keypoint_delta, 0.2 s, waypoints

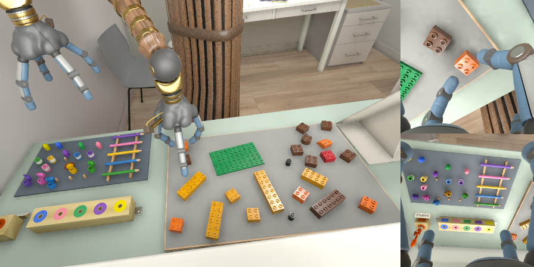R -439 326 567, 0 100 0, 83 0 -56, 195, tips 0 -110 179, 109 0 179, 0 109 179, -109 0 179. L -110 539 505, 0 100 0, -99 0 -14, 49, tips 0 34 179, 146 0 157, 0 -35 179, -146 0 157. Base. Camera 595, -6 71 70, 100 9 0

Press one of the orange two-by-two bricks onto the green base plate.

R500500500500500500500500500 L501512501508501500492501498t500495500i500500501m500505500r500500500 B500500500
